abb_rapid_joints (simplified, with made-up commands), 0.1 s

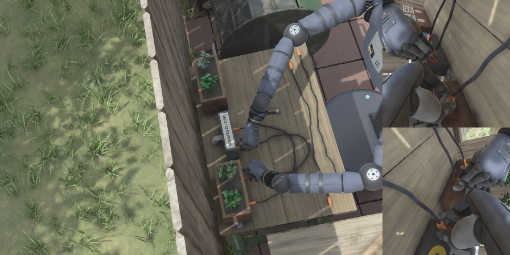R joints 80 -6 -93 47 78 -31 -43, 696 168 52, 61 -2 -80, 4 100 0, 0, tips 15 37 124, 16 57 126, 7 45 63, -10 43 55, -22 42 51. L joints 76 49 -84 63 124 -46 -108, 699 300 53, 60 0 -80, 0 100 1, 0, tips 14 -37 124, 16 -56 126, 7 -45 63, -10 -43 56, -22 -42 51. Torso joints 680. Base. Camera 763 845 1894, 6 -40 -91, -97 18 -15
T_ROB_R: MoveAbsJ [79.9,-6.4,-93.2,46.6,77.6,-31.3,-43.1], v10, fine, tool0;
T_ROB_R: g_MoveTo 0.0;
T_ROB_R: Set_thumb [15.1,37.0,124.4];
T_ROB_R: Set_index [16.4,57.0,126.1];
T_ROB_R: Set_middle [6.7,44.8,62.6];
T_ROB_R: Set_ring [-9.9,43.4,55.5];
T_ROB_R: Set_little [-21.8,41.7,50.9];
T_ROB_L: MoveAbsJ [75.9,48.9,-84.3,63.4,123.9,-45.7,-107.6], v10, fine, tool0;
T_ROB_L: g_MoveTo 0.0;
T_ROB_L: Set_thumb [14.2,-36.5,124.2];
T_ROB_L: Set_index [15.9,-56.5,125.7];
T_ROB_L: Set_middle [6.8,-45.2,62.7];
T_ROB_L: Set_ring [-9.9,-43.3,55.9];
T_ROB_L: Set_little [-21.7,-41.7,50.9];
Set_torso [680.1];
Set_base [0.0,0.0,0.0];

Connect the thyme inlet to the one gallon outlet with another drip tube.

T_ROB_R: MoveAbsJ [80.0,-6.1,-93.5,47.2,76.7,-31.2,-41.9], v30, fine, tool0;
T_ROB_R: Set_thumb [15.1,36.0,124.4];
T_ROB_R: Set_index [15.4,59.0,126.1];
T_ROB_R: Set_middle [6.7,44.8,63.4];
T_ROB_R: Set_ring [-10.0,43.6,55.1];
T_ROB_R: Set_little [-21.4,41.7,51.0];
T_ROB_L: MoveAbsJ [75.9,49.2,-84.3,63.9,123.7,-45.4,-107.4], v20, fine, tool0;
T_ROB_L: Set_thumb [14.3,-35.8,124.1];
T_ROB_L: Set_index [15.9,-57.5,125.8];
T_ROB_L: Set_middle [6.7,-44.5,62.8];
T_ROB_L: Set_ring [-10.2,-42.8,55.5];
T_ROB_L: Set_little [-21.3,-41.7,50.8];
